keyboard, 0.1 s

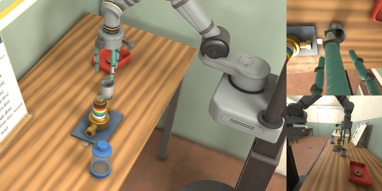R 2 1241 1517, 1 100 -1, -34 1 94, 76. Camera 1394, 8 67 74, 99 -12 0

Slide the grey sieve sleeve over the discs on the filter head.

> d1 f11 w3 q4
